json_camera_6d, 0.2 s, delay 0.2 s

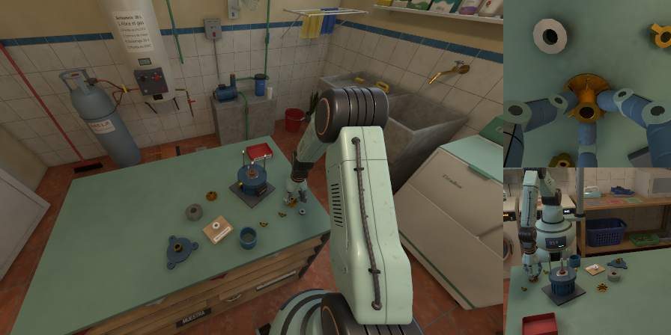R 191 148 873, 0 70 71, -94 -25 25, 22, tips 0 -19 147, 17 10 146, -16 10 146. Base. Camera 1573, 0 -70 -71
{"arm": {"position": [0.191, 0.148, 0.873], "rotation": [-0.348, 0.666, -0.660, -0.937, -0.246, 0.247], "gripper": 0.022, "thumb": [0.000, -0.019, 0.147], "index": [0.017, 0.010, 0.146], "middle": [-0.016, 0.010, 0.146]}, "base": [0.000, 0.000, 0.000]}

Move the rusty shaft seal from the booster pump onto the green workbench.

{"arm": {"position": [0.190, 0.111, 0.836], "rotation": [-0.348, 0.666, -0.660, -0.937, -0.246, 0.247], "gripper": 0.043, "thumb": [0.000, -0.029, 0.147], "index": [0.026, 0.014, 0.146], "middle": [-0.026, 0.015, 0.146]}, "base": [0.000, 0.000, 0.000]}
